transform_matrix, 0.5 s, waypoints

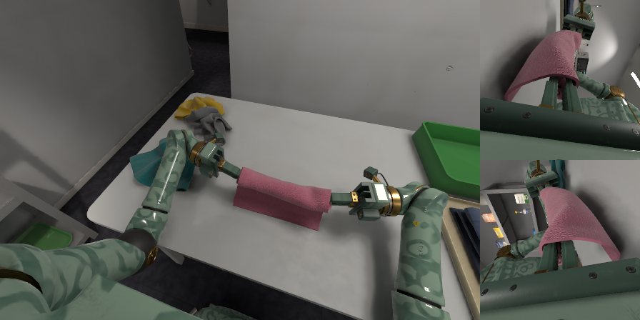R 463 -101 94, -18 97 -16, 21 -12 -97, 7. L 466 105 92, -17 -97 -17, -23 -13 97, 9. Base. Head 18 50. Camera 185 24 514, 61 20 -77, 31 -95 0
right matrix: 0.960 0.212 -0.184 0.463 0.213 -0.123 0.969 -0.101 0.183 -0.970 -0.163 0.094; gripper: 0.007
left matrix: 0.959 -0.227 -0.169 0.466 -0.201 -0.125 -0.972 0.105 0.200 0.966 -0.166 0.092; gripper: 0.009
base: 0.000 0.000 0.000
head: 0.314 0.873

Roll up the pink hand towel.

right matrix: 0.837 0.522 -0.162 0.479 0.283 -0.161 0.945 -0.101 0.468 -0.837 -0.283 0.074; gripper: 0.006
left matrix: 0.831 -0.538 -0.144 0.487 -0.275 -0.173 -0.946 0.107 0.484 0.825 -0.292 0.072; gripper: 0.006
base: 0.000 0.000 -0.001
head: 0.297 0.869
